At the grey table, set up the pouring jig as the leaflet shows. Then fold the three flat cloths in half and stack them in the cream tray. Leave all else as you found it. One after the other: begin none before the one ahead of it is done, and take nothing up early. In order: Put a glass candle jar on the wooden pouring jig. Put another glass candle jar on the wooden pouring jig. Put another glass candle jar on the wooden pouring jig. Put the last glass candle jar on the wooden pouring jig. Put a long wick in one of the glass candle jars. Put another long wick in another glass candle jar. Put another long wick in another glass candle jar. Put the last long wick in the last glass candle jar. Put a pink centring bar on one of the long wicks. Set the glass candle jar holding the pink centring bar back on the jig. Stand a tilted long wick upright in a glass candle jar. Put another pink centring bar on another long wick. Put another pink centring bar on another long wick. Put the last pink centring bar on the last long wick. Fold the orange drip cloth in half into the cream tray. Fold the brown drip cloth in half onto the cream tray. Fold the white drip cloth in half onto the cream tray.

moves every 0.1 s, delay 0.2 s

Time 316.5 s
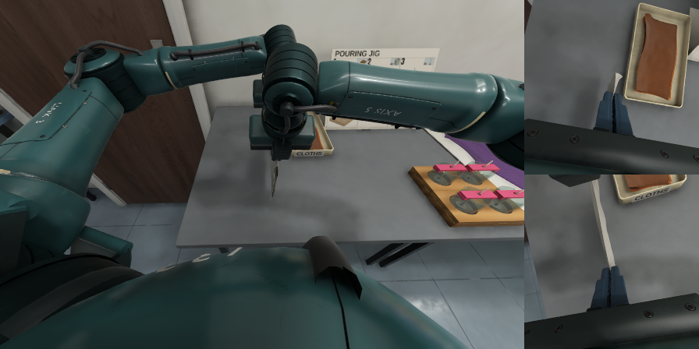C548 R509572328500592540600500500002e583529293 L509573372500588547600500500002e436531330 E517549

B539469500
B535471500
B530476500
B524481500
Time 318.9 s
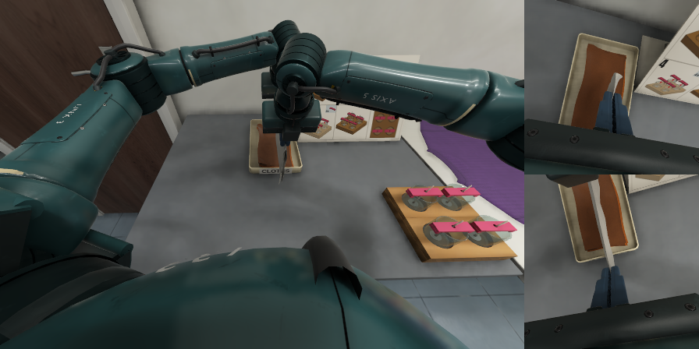C548 R516573344502592540600497502002e584529293 L515573388502588547600497501002e446533331 E517549

R509500520500500499500 L509500521
R509500521 L508500521501500498500
R509500521500499499500 L508500520
R509500520500499498500 L508500520501499498500
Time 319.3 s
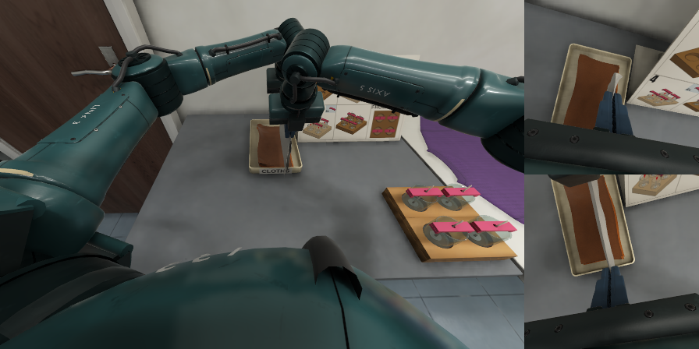C548 R520573353503592540600495502002e583529293 L518573397503588548600495502002e454533330 E517549

R509501520501499498500 L509501521
R509504520501500498500 L509504520501499498500
R509508518500500498500 L509507518
R507510513 L507510514500500498500
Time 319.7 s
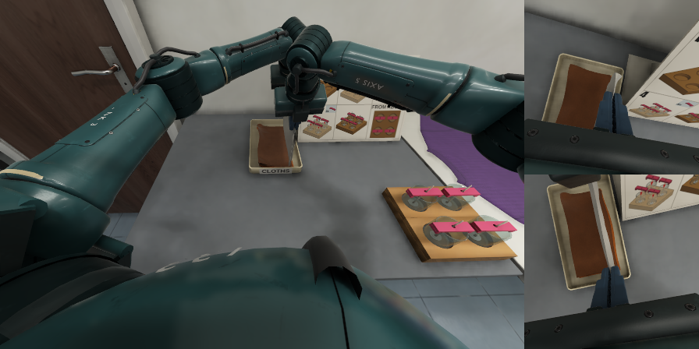C548 R524574362506592540600493503002e580530294 L522574406505588548600493504002e464534329 E517549

R506511509500500499500 L505511509
R505509506 L504509506
R503506504501500499500 L503506504501500499500
R501503502501500499500 L502503502
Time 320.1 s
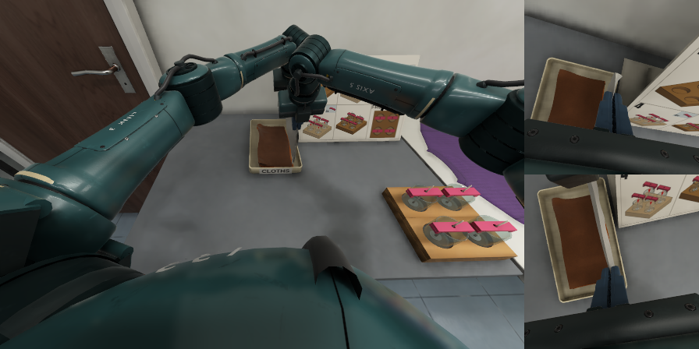C548 R526578367507592540600491503002e579532295 L524578410506588548600491503002e473536327 E517549

hold
L500500500
hold
hold
